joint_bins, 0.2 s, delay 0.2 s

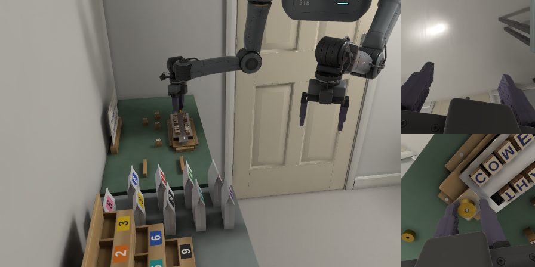R joints -2 1 64 91 71 -93 144, 108 -592 63, 0 0 -100, 99 -17 0, 33. L joints 34 -14 -17 78 -3 -115 25, 565 29 291, 0 0 -100, 0 -100 0, 94. Torso joints 670. Base. Camera 1543 -15 773, -83 -27 -48, -30 95 -2

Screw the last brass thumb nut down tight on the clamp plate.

127 123 140 135 99 126 89 90 128 128 128 128 128 128 128 255 128 128 128 128
